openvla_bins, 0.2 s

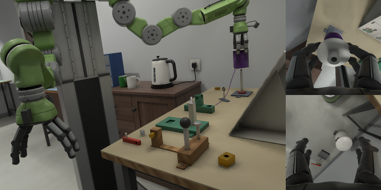R -256 155 568, 12 97 22, 99 -12 -4, 126, tips 18 -74 147, 18 74 147, -18 74 147, -18 -74 147. L 517 -232 1133, 12 97 22, -25 24 -94, 60, tips 18 40 146, 18 -36 146, -18 -36 146, -18 39 146. Base. Camera 322, -12 -97 -22

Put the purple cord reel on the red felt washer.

128 128 128 128 128 128 255 128 128 128 128 128 128 128 128 128 128 128 128 129 136 130 128 128 128 91 128 128 128 128 128 128 128 128 128 128 128 128 128 128 128
